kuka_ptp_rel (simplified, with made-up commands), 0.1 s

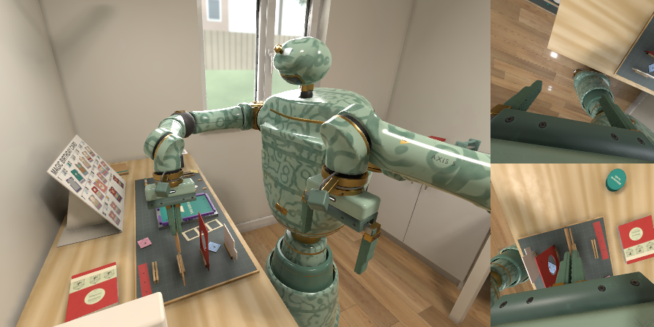R joints 98 12 -86 80 -120 99 -41, 533 19 171, 4 18 -98, 98 -21 0, 2. L joints 107 79 -77 135 153 -130 105, 336 320 250, -1 0 -100, -1 -100 0, 110. Torso joints 288. Base. Camera 664 516 555, -52 -76 -39, -83 56 1

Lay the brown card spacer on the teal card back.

R: PTP_REL {A1 -0.50, A2 2.55, A3 0.96, A4 2.49, A5 0.09, A6 0.05, A7 3.12}
R: GRIP(0.0)
L: PTP_REL {A1 -0.03, A2 0.05, A3 0.01, A4 -0.02, A5 -0.03, A6 0.02, A7 -0.08}
